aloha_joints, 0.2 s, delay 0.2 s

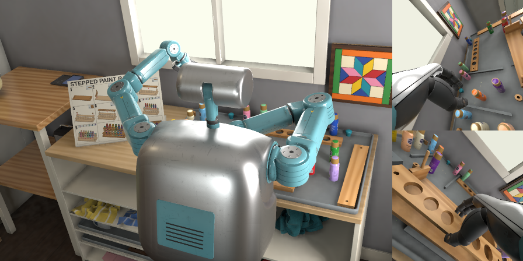R joints 109 8 -102 132 56 -101 124, 389 0 83, 1 -1 -100, 100 -1 1, 51, tips 15 12 124, 24 78 125, 6 79 125. L joints 110 51 -75 76 104 -76 -24, 623 279 241, 0 0 -100, -64 77 0, 29, tips 14 -25 125, 24 -69 126, 7 -69 126. Torso joints 179. Base. Camera -887 -479 1082, 75 40 -53, 41 -91 -10
[1.916, 0.885, -1.300, 1.327, 1.812, -1.327, -0.418, 0.30, 0.014, -0.025, 0.125, 0.024, -0.069, 0.126, 0.007, -0.069, 0.126, 1.902, 0.141, -1.773, 2.305, 0.970, -1.762, 2.171, 0.54, 0.015, 0.012, 0.124, 0.024, 0.078, 0.125, 0.006, 0.079, 0.125, 0.179, 0.000, 0.000, 0.000]

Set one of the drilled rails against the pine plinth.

[1.916, 0.886, -1.300, 1.328, 1.812, -1.327, -0.418, 0.30, 0.015, -0.025, 0.125, 0.024, -0.069, 0.126, 0.007, -0.069, 0.126, 1.882, 0.137, -1.800, 2.301, 0.937, -1.756, 2.178, 0.38, 0.015, 0.023, 0.123, 0.023, 0.072, 0.125, 0.006, 0.072, 0.124, 0.179, 0.000, 0.000, 0.000]
